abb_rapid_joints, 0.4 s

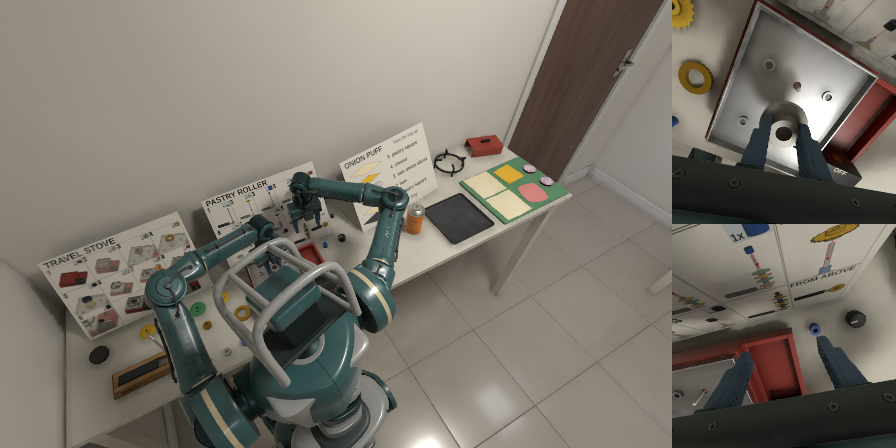R joints 107 60 -97 102 -80 96 -124, 452 -307 130, 1 0 -100, -26 -96 0, 72. L joints 119 -7 -106 82 121 -77 81, 383 -115 131, 0 0 -100, 0 -100 0, 28. Torso joints 359. Base. Camera -271 109 1101, 52 -39 -76, -65 -76 -5
T_ROB_R: MoveAbsJ [107.2,60.4,-97.0,101.6,-80.2,95.7,-123.6], vmax, fine, tool0;
T_ROB_R: g_MoveTo 71.7;
T_ROB_L: MoveAbsJ [118.6,-6.6,-105.7,82.5,121.4,-76.9,81.3], vmax, fine, tool0;
T_ROB_L: g_MoveTo 28.0;
Set_torso [359.4];
Set_base [0.0,0.0,0.0];

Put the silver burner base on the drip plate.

T_ROB_L: MoveAbsJ [117.8,-6.6,-106.2,82.6,120.8,-76.2,81.4], vmax, fine, tool0;
T_ROB_L: g_MoveTo 0.0;
Set_base [0.0,-0.1,0.0];
